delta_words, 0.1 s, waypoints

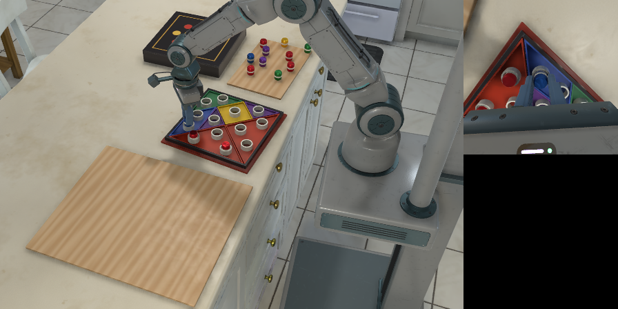R -125 1045 1235, -1 100 -1, -34 0 94, 23. Base. Camera 1096, 0 69 72, 100 0 0

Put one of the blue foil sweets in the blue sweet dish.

R down 11 tipaway 0 close 3 B500500500
